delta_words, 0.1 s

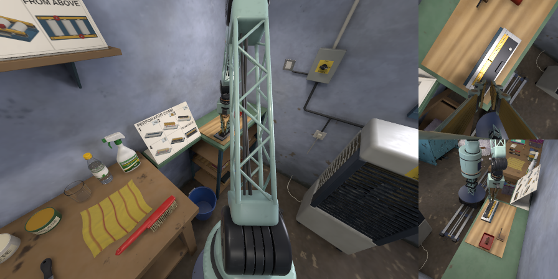R 126 657 887, 4 100 2, 96 -3 -27, 14. Base. Camera 1600, 0 65 76, 100 0 0

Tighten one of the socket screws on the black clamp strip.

R left 1 down 15 near 1 tipnear 1 ccw 1 tipleft 2 B500500500
